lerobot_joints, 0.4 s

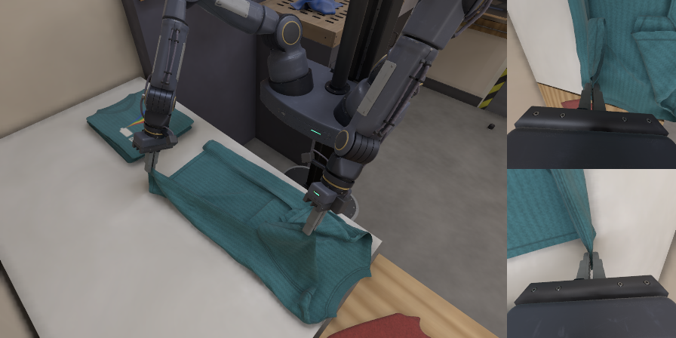R joints 17 53 14 87 -71 26 -43, 622 -248 67, 43 0 -91, 91 0 43, 4. L joints -8 30 -21 120 35 -4 31, 499 262 142, 53 0 -85, -84 18 -52, 3. Torso joints 571. Base. Camera 849 405 756, -48 -45 -75, -68 73 0
{"right_j1.pos": 16.7, "right_j2.pos": 53.4, "right_j3.pos": 14.1, "right_j4.pos": 87.4, "right_j5.pos": -70.7, "right_j6.pos": 25.9, "right_j7.pos": -43.4, "right_grip.pos": 4, "left_j1.pos": -8.0, "left_j2.pos": 30.1, "left_j3.pos": -21.1, "left_j4.pos": 120.2, "left_j5.pos": 34.6, "left_j6.pos": -4.4, "left_j7.pos": 31.5, "left_grip.pos": 2, "t1.pos": 571.1, "forward.pos": 0.0, "left.pos": 0.0, "turn_left.pos": 0.0}

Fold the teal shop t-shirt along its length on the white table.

{"right_j1.pos": 12.5, "right_j2.pos": 52.6, "right_j3.pos": 3.8, "right_j4.pos": 95.2, "right_j5.pos": -110.2, "right_j6.pos": 14.3, "right_j7.pos": -0.8, "right_grip.pos": 6, "left_j1.pos": 17.3, "left_j2.pos": 35.0, "left_j3.pos": 2.1, "left_j4.pos": 130.0, "left_j5.pos": 14.1, "left_j6.pos": -27.2, "left_j7.pos": 43.7, "left_grip.pos": 0, "t1.pos": 571.1, "forward.pos": -0.1, "left.pos": 0.0, "turn_left.pos": 0.0}
